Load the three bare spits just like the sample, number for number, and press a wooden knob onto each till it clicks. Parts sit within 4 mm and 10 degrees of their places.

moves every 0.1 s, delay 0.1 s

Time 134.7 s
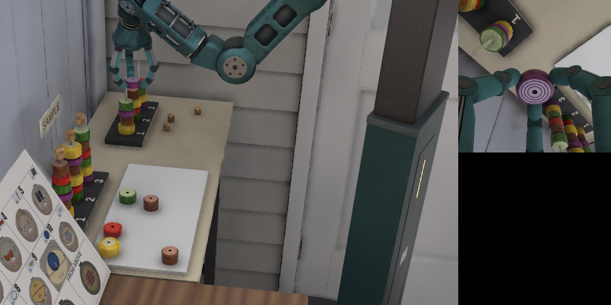C529 R448672654500600500527500404037t500473652i524514652m477513652e509646628

R494492557500497500500
R494497557
R494501555501498501500
R496505545
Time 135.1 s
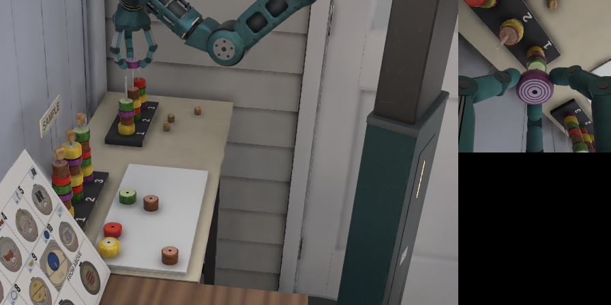C529 R445671678501600500530499405037t500473652i524514652m477513652e506641640

R497506531
R498505515
hold
hold
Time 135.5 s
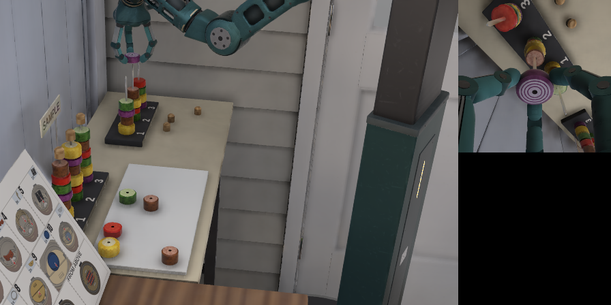C529 R444673687500600500531500405037t500473652i524514652m477513652e505638644

hold
hold
R501503501
R501507501
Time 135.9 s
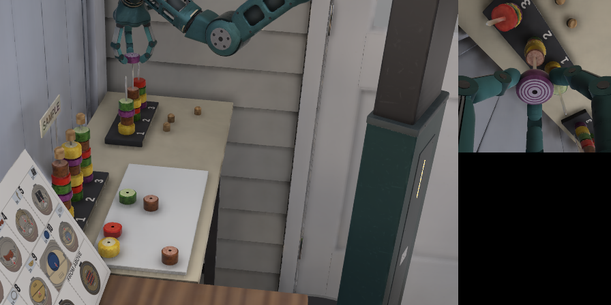C529 R444673686500600500531500405037t500473652i524514652m477513652e505639644

R501510500
R500511500
R500517500
R500523500
